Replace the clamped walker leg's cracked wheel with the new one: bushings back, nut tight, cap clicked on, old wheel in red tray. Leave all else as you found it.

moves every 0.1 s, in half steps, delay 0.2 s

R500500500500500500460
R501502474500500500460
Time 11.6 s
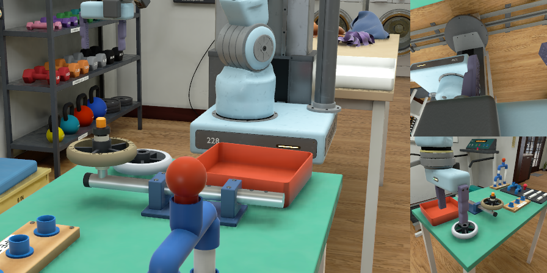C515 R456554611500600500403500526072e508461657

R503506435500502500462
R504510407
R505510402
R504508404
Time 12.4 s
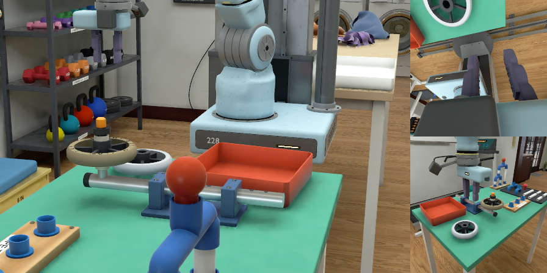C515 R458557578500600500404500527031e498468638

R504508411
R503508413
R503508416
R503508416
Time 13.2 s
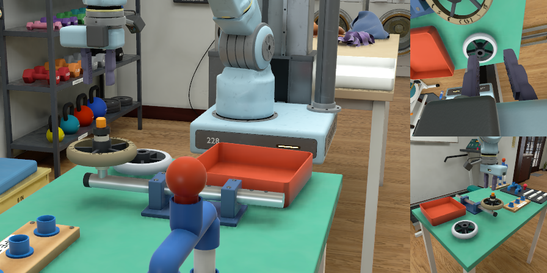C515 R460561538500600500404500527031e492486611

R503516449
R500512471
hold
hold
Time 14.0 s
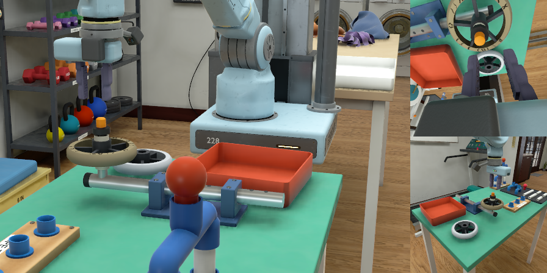C515 R460563529500600500404500527031e491495602

R509552489
R499542497500500500493
R494524501
R494508501
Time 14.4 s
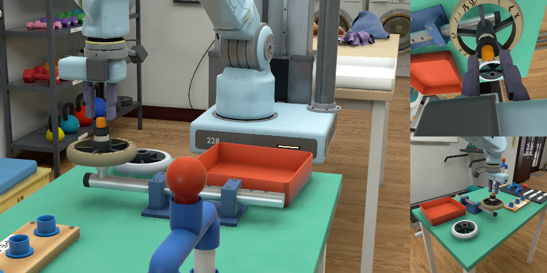C515 R462573527500600500404500527019e491499599

hold
hold
R500500500500500500481
hold
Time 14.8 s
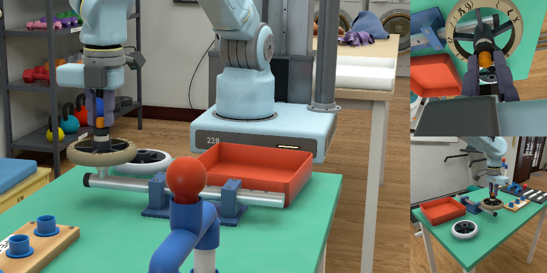C515 R461574527500600500404500527017e490499599

R500500500
hold
hold
hold
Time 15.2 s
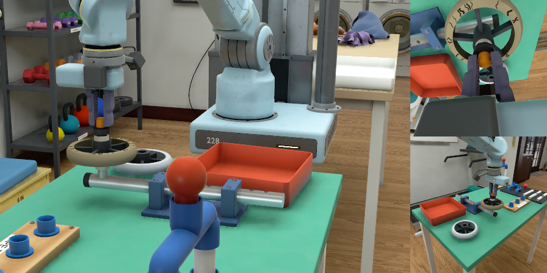C515 R461574527500600500404500527015e490499599

R500486500
R499474504
R492470526
R483486554
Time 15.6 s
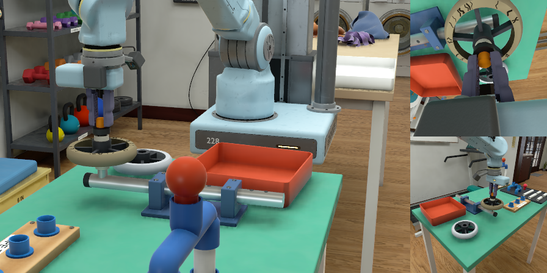C515 R461571528500600500404500527015e490498600

R477516571
R476532580
R477544578
R477552574
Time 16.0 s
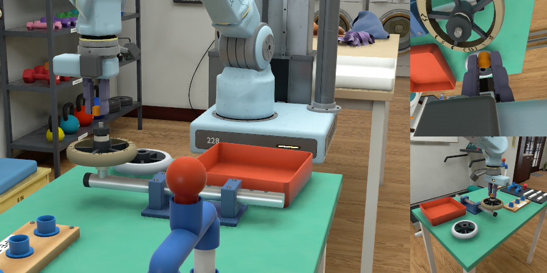C515 R456575543500600500404500527015e488490609

R479558568
R478564565
R481570557
R486574546
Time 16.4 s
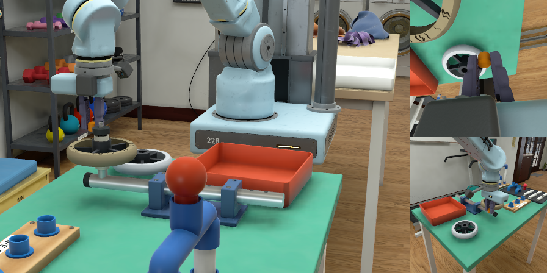C515 R451586556500600500404500527015e484488614

R493568529
R496560517
R498548506
R499540502
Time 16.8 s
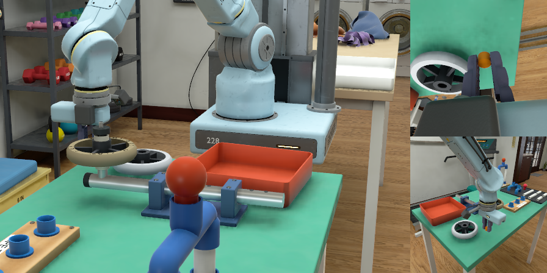C515 R449601563500600500404500527015e479492612

R500522500
hold
hold
hold
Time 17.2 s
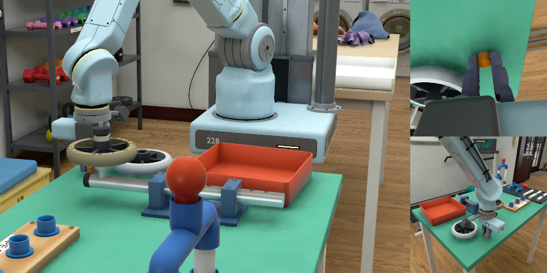C515 R449606564500600500404500527015e478495610

R500500500
R500504500
R500510500
R500512500
R500512500
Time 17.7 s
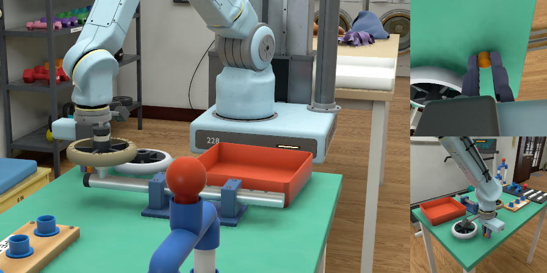C515 R449607564500600500404500527015e477496610

R500500500
hold
hold
hold
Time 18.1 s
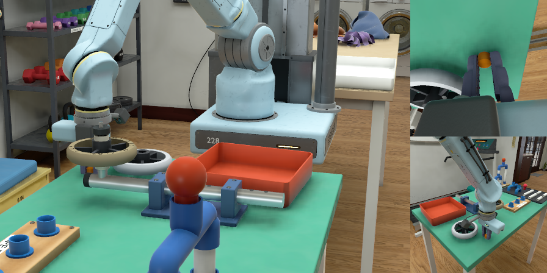C515 R449608564500600500404500527015e477496610

hold
hold
R500500500500500500510
hold
hold
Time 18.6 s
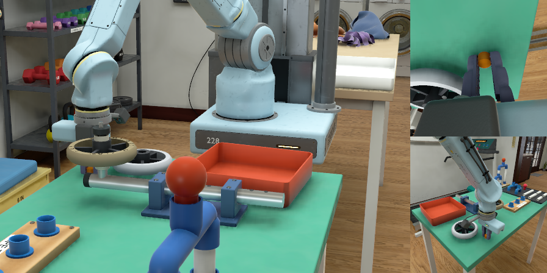C515 R449608564500600500404500527018e477496610

hold
hold
R503496499
R506488499
R504474498
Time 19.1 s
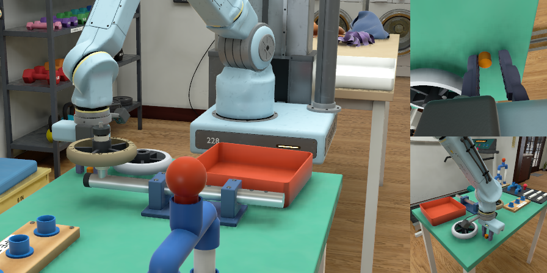C515 R449607564500600500404500527025e477496610

R501460498500510500516
R499452494499550502500
R501452488500588500500
R503450478500604500500
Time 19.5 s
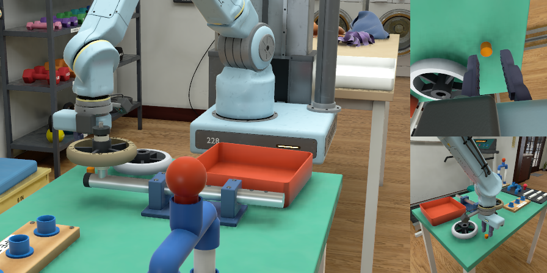C515 R450600563500600500409500542037e481491612

R504448469500608500500
R504450465500606500500
R505454460500608500500
R506456458500606500500
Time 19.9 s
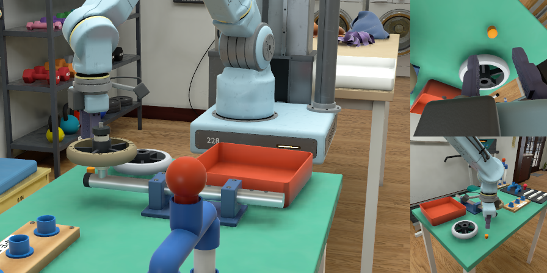C515 R451588557500600500467500594041e492489608

R506458456500604500500
R505460453500606500500
R506462451500608500500
R506464451500606500500
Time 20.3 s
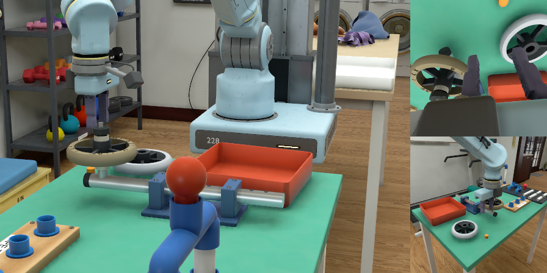C515 R452578546500600500555500584041e501492601

R506466451500606500500
R506468448500606500500
R506472451499604502500
R504484457499606502500
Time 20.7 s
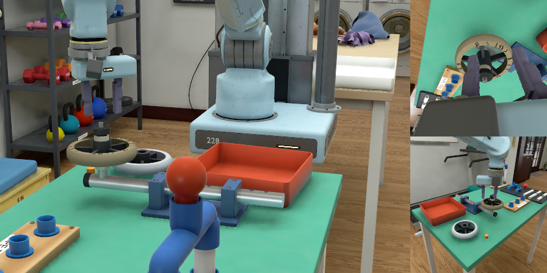C515 R454570535500600500598500518041e508499593

R504498469499600502500
R503514485500576500500
R503520499500550500500
R502516504500524500500
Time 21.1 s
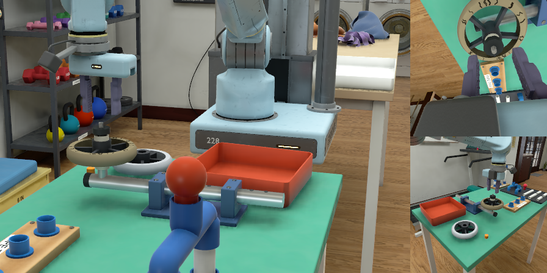C515 R455571530500600500589500455041e511507587

hold
hold
hold
R501516498
R502530497
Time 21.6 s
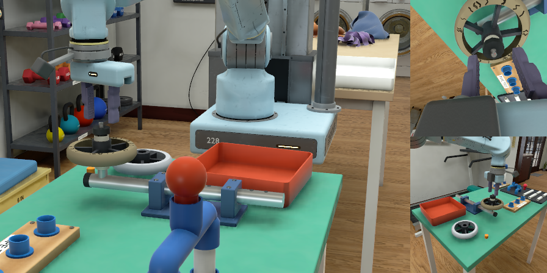C515 R455572530500600500586500449041e512508586

R502530497
R503518499500500500492
R504508498
R505502496500500500460
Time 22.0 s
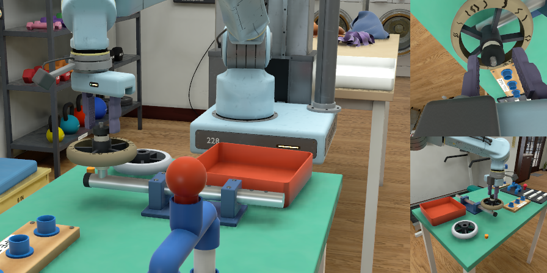C515 R455577530500600500586500449041e513511585

hold
hold
hold
hold
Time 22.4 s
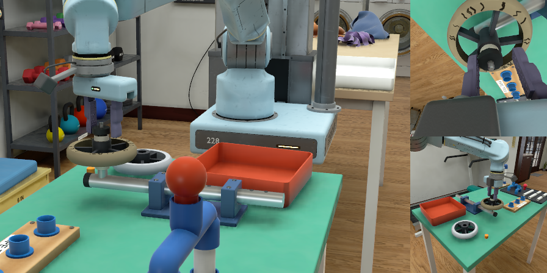C515 R456578529500600500586500449039e513511584

hold
hold
R500500500
R500500500500492500500
